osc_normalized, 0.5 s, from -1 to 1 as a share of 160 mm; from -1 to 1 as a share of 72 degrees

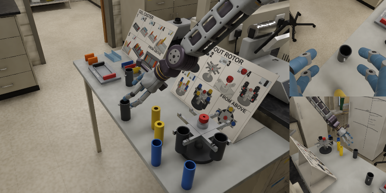R 959 -113 172, 67 -17 -72, -15 -98 10, 78, tips 18 -47 147, 18 47 147, -18 47 146, -18 -47 147. Base. Camera 792 602 680, 14 -80 -58, -99 -17 0

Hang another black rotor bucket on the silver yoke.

[0.320, -0.239, -0.179, 0.032, -0.154, -0.132, -0.24, 0.000, 0.000, 0.000, 0.000, 0.000, 0.000, 0.000, 0.000, 0.000, 0.000, 0.000, 0.000, 0.000, 0.000, 0.000]
